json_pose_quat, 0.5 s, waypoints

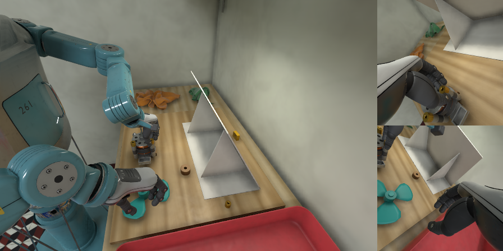R 429 -308 166, 0 0 -100, 92 39 0, 32, tips 15 23 124, 24 70 125, 6 70 126. L 452 -33 114, 0 0 -100, -40 -91 0, 20, tips 15 -29 124, 24 -64 125, 6 -64 126. Base. Camera 482 -544 547, 16 79 -60, 98 -20 1
{"right": {"position": [0.429, -0.308, 0.166], "rotation": [0.002, 0.552, 0.834, 0.001], "gripper": 0.032, "thumb": [0.015, 0.023, 0.124], "index": [0.024, 0.070, 0.125], "middle": [0.006, 0.070, 0.126]}, "left": {"position": [0.452, -0.033, 0.114], "rotation": [0.001, 0.978, -0.207, 0.001], "gripper": 0.020, "thumb": [0.015, -0.029, 0.124], "index": [0.024, -0.064, 0.125], "middle": [0.006, -0.064, 0.126]}, "base": [0.000, 0.000, 0.000]}

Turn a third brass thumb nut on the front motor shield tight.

{"right": {"position": [0.429, -0.308, 0.167], "thumb": [0.015, 0.024, 0.124]}, "left": {"position": [0.452, -0.032, 0.113], "rotation": [0.000, 0.978, -0.209, 0.000], "gripper": 0.011, "thumb": [0.015, -0.031, 0.124], "index": [0.024, -0.055, 0.126], "middle": [0.006, -0.060, 0.126]}}
